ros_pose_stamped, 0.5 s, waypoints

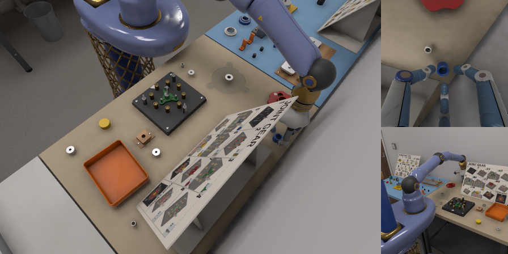R 730 -1 889, 11 -6 -99, 99 -7 11, 41, tips 0 -28 147, 25 14 146, -25 14 147. Base. Camera 716 -445 1517, -30 36 -88, 73 68 3
pose: {position: {x: 0.7299, y: -0.0006, z: 0.8888}, orientation: {x: 0.731, y: 0.680, z: 0.020, w: 0.059}}
gripper: {position: 0.0411}
thumb: {thumb_x: 0.0000, thumb_y: -0.0285, thumb_z: 0.1470}
index: {index_x: 0.0247, index_y: 0.0145, index_z: 0.1465}
middle: {middle_x: -0.0247, middle_y: 0.0143, middle_z: 0.1468}
base: {forward: 0.0000, left: 0.0000, turn_left: 0.000}

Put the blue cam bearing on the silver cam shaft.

pose: {position: {x: 0.7292, y: 0.0005, z: 0.8683}, orientation: {x: 0.731, y: 0.680, z: 0.020, w: 0.059}}
gripper: {position: 0.0412}
index: {index_x: 0.0246, index_y: 0.0147, index_z: 0.1464}
middle: {middle_x: -0.0248, middle_y: 0.0143, middle_z: 0.1467}
base: {forward: 0.0000, left: 0.0002, turn_left: 0.000}
